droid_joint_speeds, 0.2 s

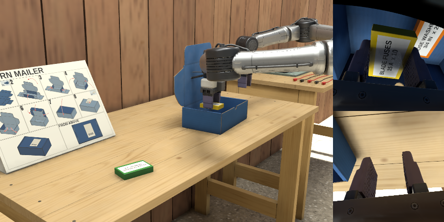R joints 96 42 -103 103 92 -80 63, 523 -198 126, 0 0 -100, -4 -100 0, 40. L joints 84 23 -92 89 85 -85 64, 556 71 89, 0 0 -100, -3 -100 0, 49. Torso joints 250. Camera -43 1379 451, 51 -82 -26, -85 -52 0

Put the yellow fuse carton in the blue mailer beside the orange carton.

[0.01, 0.01, 0.00, -0.01, 0.00, -0.01, -0.01, 0.57, -0.27, -0.06, -0.09, -0.15, -0.23, 0.21, -0.05, 0.51, -0.002]
